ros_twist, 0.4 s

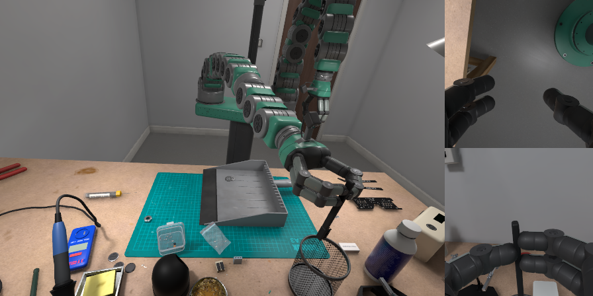R 1004 264 1023, 89 45 -8, 45 -89 -2, 0, tips 0 -10 129, 12 7 130, -12 7 130. L 447 309 961, 1 0 -100, -89 -46 -1, 48, tips 0 33 146, 12 -32 147, -12 -32 147. Camera 1266 128 1214, -86 -17 -48, -23 97 7

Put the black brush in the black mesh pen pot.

right_twist: {linear: {x: 0.000, y: -0.001, z: 0.001}, angular: {x: 0.00, y: 0.00, z: 0.00}}
right_gripper: {position: 0.000}
right_thumb: {thumb_x: 0.000, thumb_y: 0.000, thumb_z: 0.000}
right_index: {index_x: 0.000, index_y: 0.000, index_z: 0.000}
right_middle: {middle_x: 0.000, middle_y: 0.000, middle_z: 0.000}
left_twist: {linear: {x: -0.016, y: 0.000, z: 0.001}, angular: {x: -0.01, y: 0.00, z: 0.01}}
left_gripper: {position: 0.048}
left_thumb: {thumb_x: 0.000, thumb_y: 0.000, thumb_z: 0.000}
left_index: {index_x: 0.000, index_y: 0.000, index_z: 0.000}
left_middle: {middle_x: 0.000, middle_y: 0.000, middle_z: 0.000}
